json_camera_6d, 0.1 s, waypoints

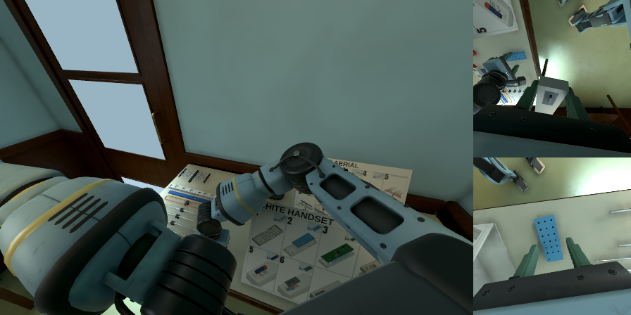R -80 350 594, 2 82 57, -98 -10 18, 54. L -94 273 296, -25 70 67, -56 46 -69, 51. Base. Camera 667, 0 -83 -56
{"right": {"position": [-0.080, 0.350, 0.594], "rotation": [-0.200, 0.564, -0.801, -0.980, -0.098, 0.176], "gripper": 0.054}, "left": {"position": [-0.094, 0.273, 0.296], "rotation": [0.790, 0.546, -0.280, -0.560, 0.456, -0.691], "gripper": 0.051}, "base": [0.000, 0.000, 0.000]}

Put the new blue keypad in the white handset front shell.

{"right": {"position": [-0.075, 0.369, 0.606], "rotation": [-0.200, 0.564, -0.801, -0.980, -0.098, 0.176], "gripper": 0.054}, "left": {"position": [-0.093, 0.274, 0.297], "rotation": [0.787, 0.551, -0.278, -0.563, 0.456, -0.690], "gripper": 0.041}, "base": [0.000, 0.000, 0.001]}
